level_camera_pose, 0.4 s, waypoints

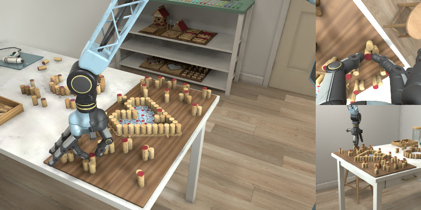R -205 649 709, -2 100 -1, -95 -3 -30, 18, tips 0 -23 176, 30 123 159, 0 19 178, -30 119 162. Camera 722, 1 54 84, 100 -2 0
R449662427498600499405497470018t500500500i500500500m500500500r500500500

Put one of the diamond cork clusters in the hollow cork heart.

R450652428498600500404498472002t500506498i500487510m500490497r500490507
